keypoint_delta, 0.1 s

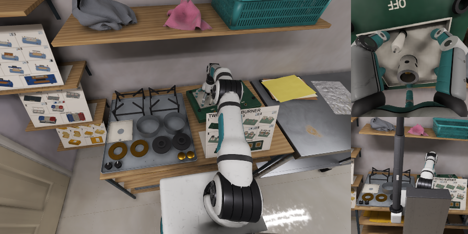R 237 823 790, 0 100 0, -69 0 72, 136, tips 0 -75 146, 75 -25 147, 44 62 147, -44 62 147, -72 -22 147. Base. Camera 896, 0 81 59, 100 0 0

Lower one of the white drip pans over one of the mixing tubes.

R500500500503500495496500502t500502500i496502500m502499499r500500499l500497498 B500500500
